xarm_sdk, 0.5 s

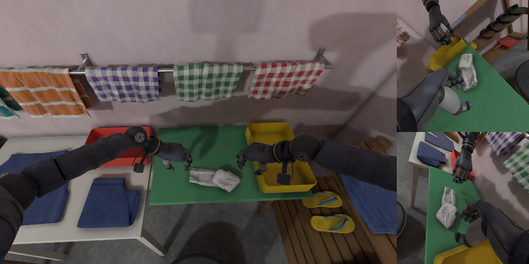R 439 -182 952, 0 0 -100, 53 84 0, 37, tips 15 21 124, 21 74 125, 4 73 125, -13 74 122, -28 76 109. L 477 77 892, 0 -10 -99, -3 99 -10, 38, tips 15 -20 124, 21 -73 125, 4 -73 125, -13 -74 121, -28 -76 109. Base. Head 0 50. Camera 127 0 1533, 64 0 -77, 0 -100 0
right.set_servo_cartesian([439.0, -182.1, 952.4, -179.8, 0.1, 147.7])
right.set_gripper_position(332)
right.move_thumb(14.5, 20.8, 124.4)
right.move_index(21.0, 73.5, 125.2)
right.move_middle(3.7, 73.0, 125.1)
right.move_ring(-12.9, 74.3, 121.7)
right.move_little(-27.8, 75.8, 109.1)
left.set_servo_cartesian([477.1, 77.1, 892.1, -174.1, -0.5, -178.2])
left.set_gripper_position(334)
left.move_thumb(14.8, -20.4, 124.5)
left.move_index(21.2, -72.8, 125.3)
left.move_middle(4.1, -73.3, 125.3)
left.move_ring(-12.6, -74.3, 121.4)
left.move_little(-27.7, -76.3, 109.4)
base.move(0.0, 0.0, 0.0)
head.move(0.0, 50.1)

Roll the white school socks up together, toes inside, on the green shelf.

right.move_thumb(14.7, 20.6, 124.4)
right.move_index(20.9, 73.6, 125.2)
right.move_middle(3.7, 73.1, 125.0)
right.move_little(-27.7, 75.9, 109.1)
left.set_servo_cartesian([472.3, 29.1, 865.6, -172.3, -0.2, -187.2])
left.set_gripper_position(331)
left.move_thumb(14.3, -20.2, 124.4)
left.move_middle(4.0, -73.1, 125.2)
left.move_ring(-12.6, -75.0, 121.3)
left.move_little(-27.7, -76.9, 109.4)
base.move(-0.1, 0.0, 0.0)
head.move(0.1, 50.1)
